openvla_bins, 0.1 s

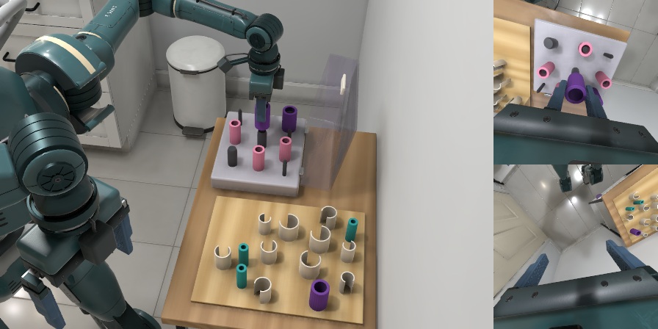R -184 136 701, 0 70 72, 52 -61 59, 110. L 36 -124 1357, 0 69 72, 15 -71 69, 35. Base. Camera 1040, 0 -70 -72

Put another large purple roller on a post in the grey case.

128 128 128 128 128 128 255 128 133 133 128 128 128 58 128 128 128
